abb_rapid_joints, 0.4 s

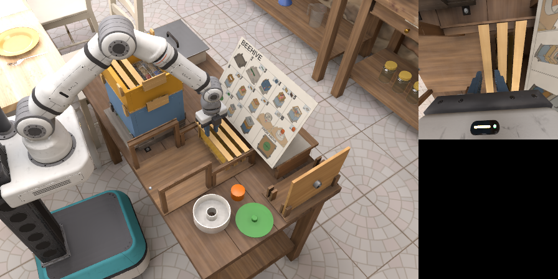R joints 12 45 95 0 39 70, 623 -122 136, 1 0 -100, 99 14 0, 28. Torso joints 520. Base. Camera 226 -966 1288, 25 56 -79, 91 -42 0
MoveAbsJ [12.2,44.7,95.4,-0.3,39.5,69.8], vmax, fine, tool0;
g_MoveTo 28.2;
Set_torso [519.7];
Set_base [0.0,0.0,0.0];

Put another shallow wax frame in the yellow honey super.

MoveAbsJ [13.7,48.5,93.6,-0.1,38.1,68.2], vmax, fine, tool0;
Set_base [0.1,0.0,0.0];
